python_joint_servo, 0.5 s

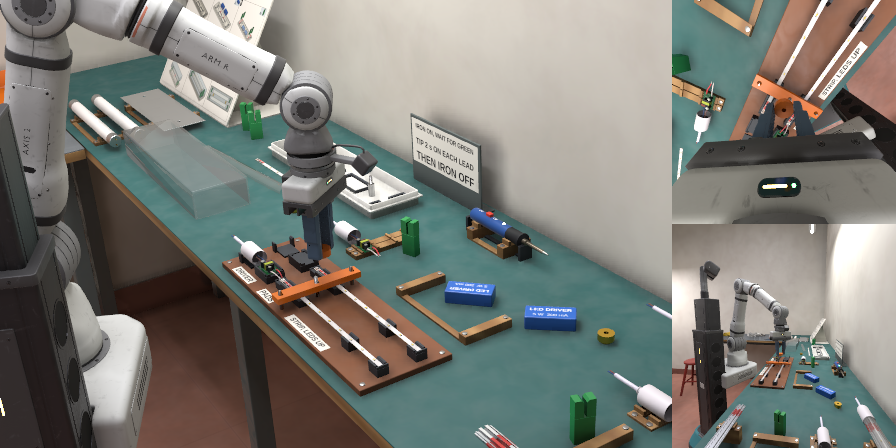R joints 94 8 115 0 57 -155, 30 -424 91, 0 0 -100, -87 49 0, 26. Torso joints 305. Base. Camera -1293 -430 761, 90 -1 -43, -5 -100 -8
arm.servo_j([1.641, 0.147, 2.005, 0.000, 0.993, -2.705])
arm.gripper.move(0.026)
torso.move(0.305)
base.move(0.000, 0.000, 0.000)

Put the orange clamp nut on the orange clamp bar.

arm.servo_j([1.658, 0.146, 2.064, 0.003, 0.943, -2.865])
arm.gripper.move(0.000)
